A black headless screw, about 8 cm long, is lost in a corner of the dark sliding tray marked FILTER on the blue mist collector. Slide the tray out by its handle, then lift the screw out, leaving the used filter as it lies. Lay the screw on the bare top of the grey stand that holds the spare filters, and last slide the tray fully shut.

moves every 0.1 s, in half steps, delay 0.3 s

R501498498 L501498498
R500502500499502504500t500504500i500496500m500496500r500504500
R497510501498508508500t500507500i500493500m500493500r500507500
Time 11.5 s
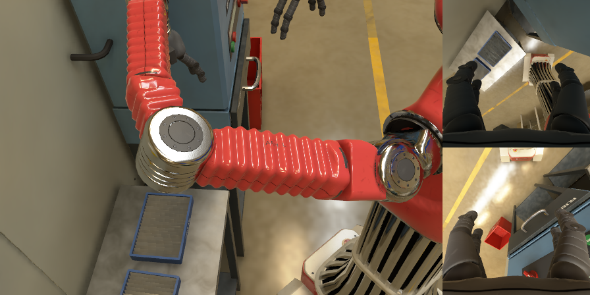C551 R537679502500600500421500438126t518426647i518574647m482574647r482426647e618631510 L457663425500600500579500562126t518574647i518426647m482426647r482574647e473618345

R494522505496514513500t500510500i500490500m500490500r500510500 L503496499
R490534505496518520500t500510500i500490500m500490500r500510500
R487540507495520523500t500509500i500490500m500490500r500510500
R487544507492524525500t500507500i500489500m500489500r500511500
R487544507492524525500t500505500i500489500m500489500r500511500
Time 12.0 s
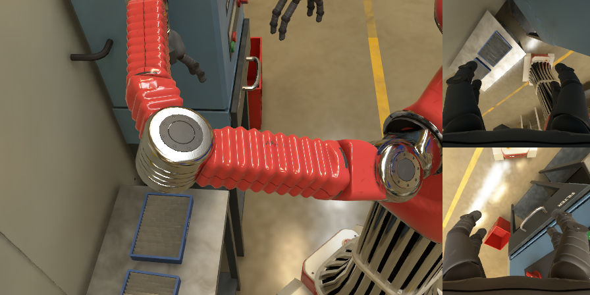C551 R536683503493600498417493444114t518435647i518565647m482565647r482435647e620634512 L457663425500600500579500562126t518574647i518426647m482426647r482574647e473618345

R487544508494524525500t500505500i500489500m500489500r500511500
R485544508494524525500t500506500i500489500m500489500r500511500e536534511
R486544506494524525500t500507500i500489500m500489500r500511500
R486544506494524525500t500508500i500489500m500489500r500511500
R487544507492524525500t500509500i500489500m500489500r500511500
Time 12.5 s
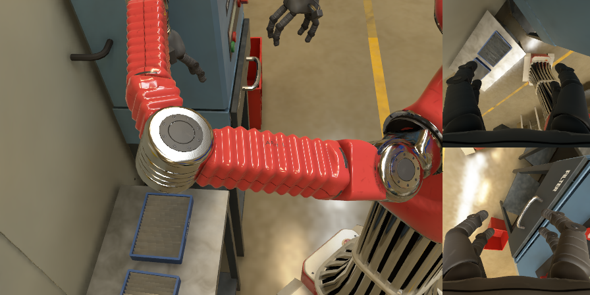C551 R531695505471595496411471463087t518446647i518549647m482549647r482451647e629644516 L457663425500600500579500562126t518574647i518426647m482426647r482574647e473618345

R487544507492524527500t500509500i500488500m500488500r500512500
R487544507494524527500t500509500i500488500m500488500r500512500
R486546506494524525500t500509500i500493500m500493500r500507500
R486544506494524525500t500509500i500494500m500494500r500506500
R486544504495522523500t500510500i500496500m500496500r500504500
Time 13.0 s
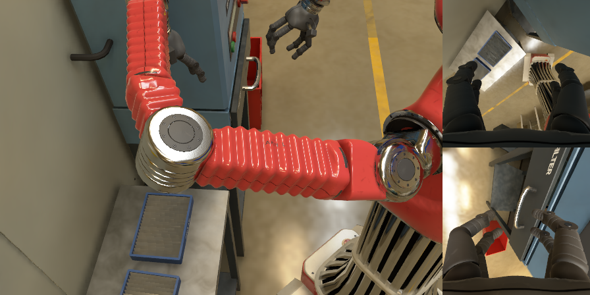C551 R526707508449586499415449486058t518458647i518533647m482533647r482467647e637654518 L457663425500600500579500562126t518574647i518426647m482426647r482574647e473618345

R488538505495520522500
R491528503495516517500t500509498i500486496m500486496r500514496e512534495
R496518501496510511500t500502500i500499500m500499500r500501500e509522497
R498510499498506508500t500501500i500500499m500500499r500500499e507514498
Rt500501500i500506501m500506501r500494501
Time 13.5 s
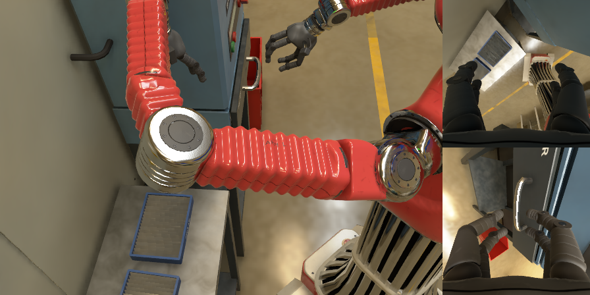C551 R522719509433574507426432505036t518472647i518524647m482524647r482476647e643667517 L457663425500600500579500562126t518574647i518426647m482426647r482574647e473618345

Rt500502500
hold
R500496500
hold
R498500499t500501500i500499500m500499500r500501500
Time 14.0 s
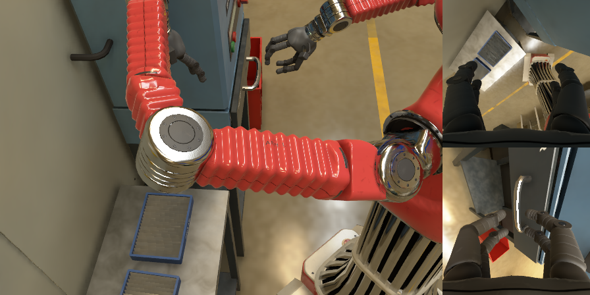C551 R521721510430571508430429509032t518476646i518523646m482523646r482477646e644670517 L457663425500600500579500562126t518574647i518426647m482426647r482574647e473618345

R485510502t500504499i500495499m500495499r500505499
R472524504502500501500t500501500i500499500m500499500r500501500
R461534504
R458538506i500502501m500502501r500498501
R463534505
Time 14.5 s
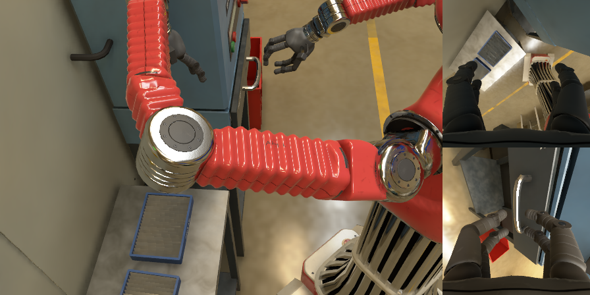C551 R519722510430571508430429509028t518478646i518522646m482522646r482478646e642670516 L457663425500600500579500562126t518574647i518426647m482426647r482574647e473618345

R467530504t500502500i500499500m500499500r500501500
R472526502t500505500i500495500m500495500r500505500
R477520501
R487510500t500505500i500495500m500495500r500505500
Rt500505500i500495500m500495500r500505500
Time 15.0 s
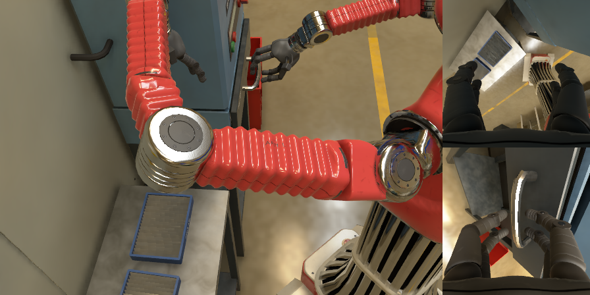C551 R509732512430571508430429508028t518478646i518522647m482522647r482478647e632676513 L457663425500600500579500562126t518574647i518426647m482426647r482574647e473618345

Rt500505500i500495500m500495500r500505500
Rt500505500i500495500m500495500r500505500
Rt500505500i500495500m500495500r500505500
Rt500505500i500495500m500495500r500505500
Rt500505500i500495500m500495500r500505500
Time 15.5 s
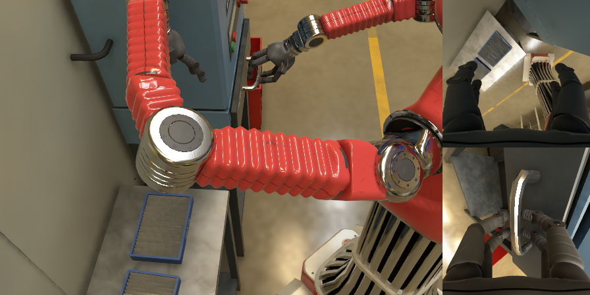C551 R507735512430570509430429508012t518487646i518515647m482515647r482485647e629678512 L457663425500600500579500562126t518574647i518426647m482426647r482574647e473618345

Rt500505500i500495500m500495500r500505500
R503496499t500501500i500495500m500495500r500505500
R503494499t500501499i500498499m500498499r500502499
Rt500509496i500488494m500488494r500512494
Rt500520489i500474484m500474484r500526484
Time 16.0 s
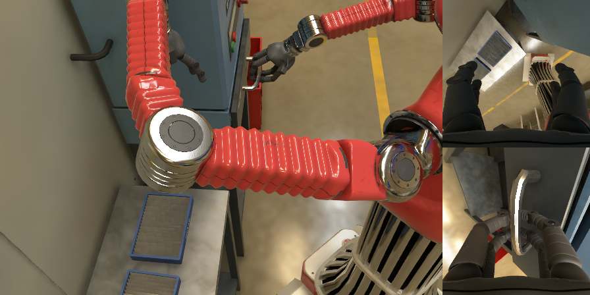C551 R507735512430571509430429508000t518493647i518508647m482508647r482492647e629678512 L457663425500600500579500562126t518574647i518426647m482426647r482574647e473618345

Rt500529481i500464472m500463472r500537472
Rt500529480i500464472m500463471r500537471
R511492497m500466474r500534473
R525492495
R549492492
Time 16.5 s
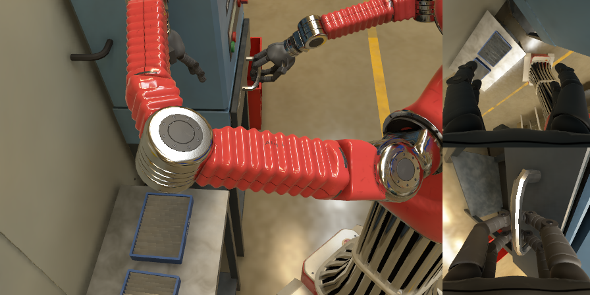C551 R507735512430571509430429508000t518494646i518504644m482503644r482496645e629678512 L457663425500600500579500562126t518574647i518426647m482426647r482574647e473618345

R574492490t500528481e565492514
R597492486
R603492486
R607492485
R612492485501500498500
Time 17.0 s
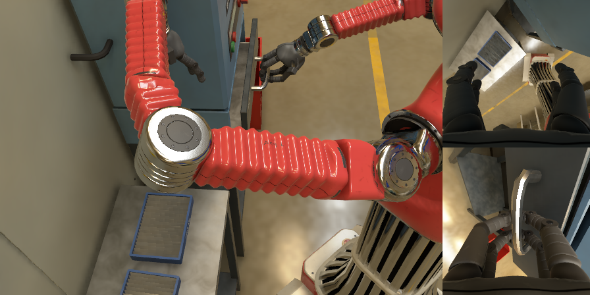C551 R516735511430570509430429508000t518495646i518504644m482503644r482497644e636677514 L457663425500600500579500562126t518574647i518426647m482426647r482574647e473618345

R614492485
R612492485
R612492485
R609492486
R603492486
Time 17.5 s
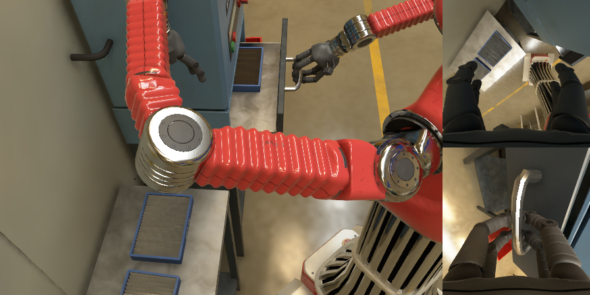C551 R542735508430571509430429508000t518495646i518504644m482503644r482497644e661676514 L457663425501600500579500562126t518574647i518426647m482426647r482574647e473618345

R592492487
R572492491
R552492493
R533492494
hold
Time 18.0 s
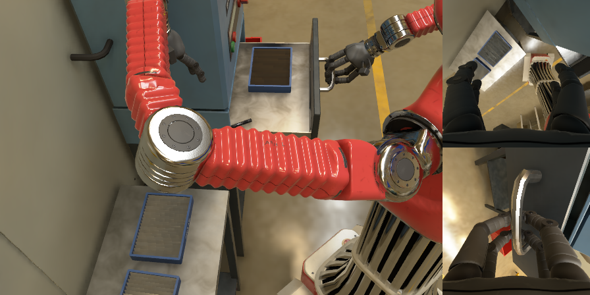C551 R566735505430571509430429508000t518495646i518504644m482502644r482497644e685672509 L457663425500600500579500562126t518574647i518426647m482426647r482574647e473618345

hold
hold
L522504496501494504500t500498500i500502500m500502500r500498500
L543512497503488509500t500494500i500506500m500506500r500494500
L566518496503482516500t500491500i500509500m500509500r500491500
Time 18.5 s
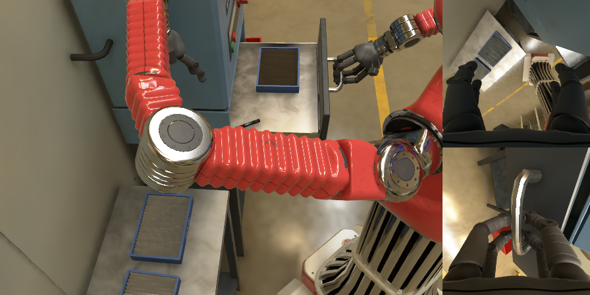C551 R571735504430571509429430508000t518495646i518504644m482502644r482497644e691670506 L457663425500600500579500562126t518574647i518426647m482426647r482574647e473618345

L583526495504476520500t500490500i500510500m500510500r500490500
L595530496505474523500t500490500i500510500m500510500r500490500
L597532497505472523500t500493500i500510500m500510500r500490500e508478509
L592532502506472521500t500494500i500511500m500511500r500489500e510468528
L586534506506472521500t500495500i500511500m500511500r500489500e512464548
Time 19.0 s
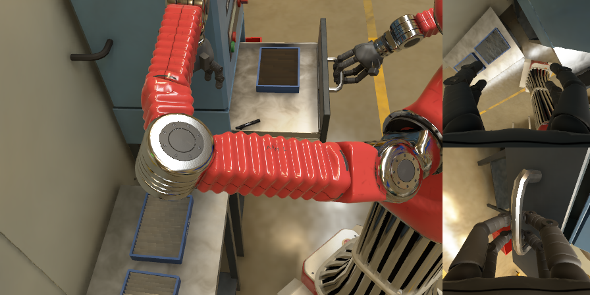C551 R571735504430571509429430508000t518495646i518504644m482502644r482497644e691670506 L472668424487599502568507573111t518563647i518437647m482437647r482563647e473618342

L580540513505472523500t500494500i500511500m500511500r500489500
L572542518505470523500t500493500i500511500m500511500r500489500
L561544527506470521500t500492500i500511500m500511500r500489500
L551544533506472521500t500492500i500512500m500512500r500488500
L540546540505472523500t500492500i500512500m500512500r500488500e539480623
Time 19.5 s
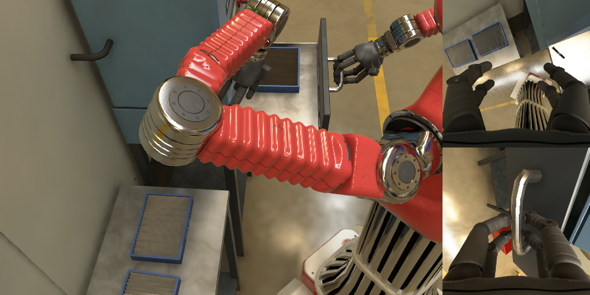C551 R571735504430571509429430508000t518495646i518504644m482502644r482497644e691670506 L493679427466594500545516588085t518553647i518453647m482453647r482547647e476610352

L534546546505472523500t500492500i500512500m500512500r500488500e545488625
L526548552505472523500t500492500i500512500m500512500r500488500e547504624
L520552557505472523500t500491500i500512500m500512500r500488500e548520620
L514554561505470523500t500490500i500506500m500506500r500494500e553534617
Re504490501 L511554566507472523500t500489500i500506500m500506500r500494500e554542607
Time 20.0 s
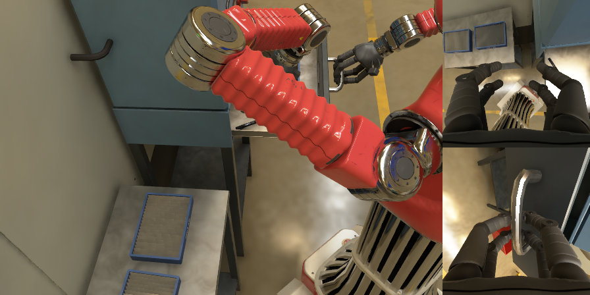C551 R571735504430571509429430508000t518495646i518504644m482502644r482497644e691670506 L504691437448585493517518597055t518541647i518469647m482469647r482531647e485604382

L509554566507474523500t500488500e555550599
L509556566505472523500i500501500m500501500r500499500e559558594
L509552564505472523500t500492498i500513496m500513496r500487496
L509554564505474523500t500498500i500501500m500501500r500499500
L505556558506476521500t500498499i500502499m500502499r500498499
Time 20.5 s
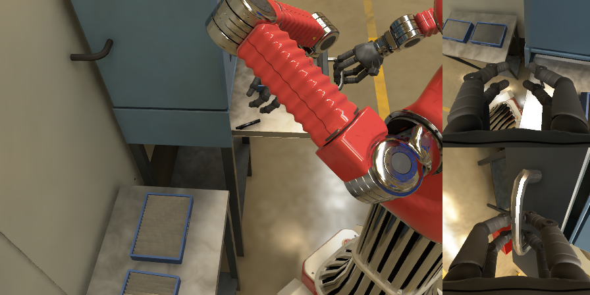C551 R571735504430571509429430508000t518495646i518504644m482502644r482497644e691669507 L506706454435573481487514598029t518524647i518480647m482480647r482520647e499613413

L499556550507478519500t500499500i500495501m500495501r500505501
L488558538i500497501m500497501r500503501
L479562527t500499501e505570518
L476552516502500501500e488566505
L481536509
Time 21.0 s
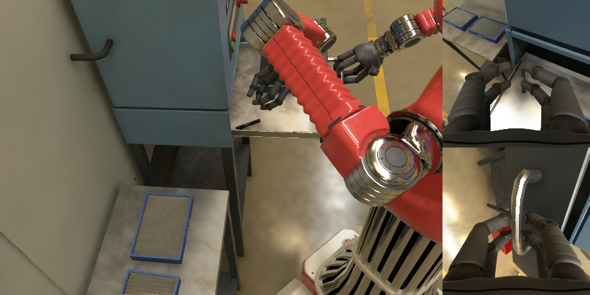C551 R571735504430571509429430508000t518495646i518504644m482502644r482497644e691669507 L506721469428562468463506593021t518520646i518483646m482483646r482517646e514632432

L491518503
L500504500500502500500
hold
hold
hold
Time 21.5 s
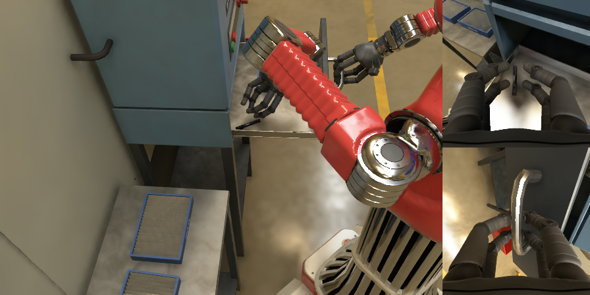C551 R571735504430571509429430508000t518495646i518504644m482502644r482497644e691669507 L502732473428562468463505593022t518519647i518481647m482481647r482519647e514646434

hold
L503494497
L503492497
L503492497
hold
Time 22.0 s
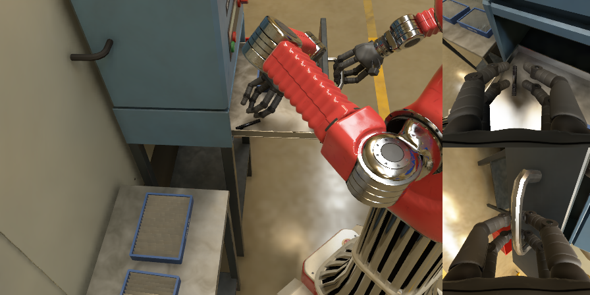C551 R571735504430571509429430508000t518495646i518504644m482502644r482497644e691669507 L502732473428562468463505593022t518519647i518481647m482481647r482519647e514645434

hold
L494510492
L486524485
L481532481
L482532484e483528493
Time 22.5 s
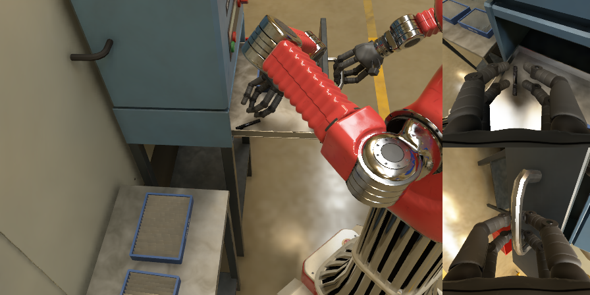C551 R571735504430571509429430508000t518495646i518504644m482502644r482497644e691669507 L502732473428562468463505593022t518519647i518481647m482481647r482519647e514645434

L488528490e483536493
L494522494e487532494
L499516497e495522496
L501512498
hold
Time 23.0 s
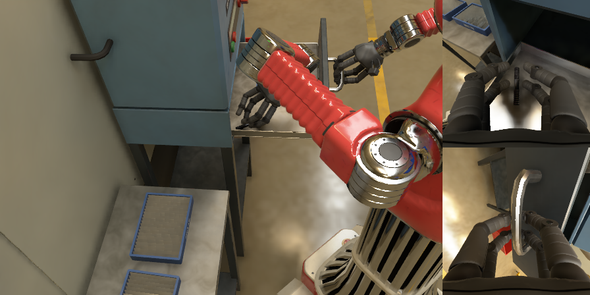C551 R571735504430571509429430508000t518495646i518504644m482502644r482497644e691669507 L497740470428562468463506593022t518519647i518481647m482481647r482519647e511651432

L501502496
L501502496500500500500t500497500i500502500m500502500r500499501
Lt500494500i500505500m500505500r500496501
Li500506500m500506500
Lt500494500i500506500m500506500r500495500
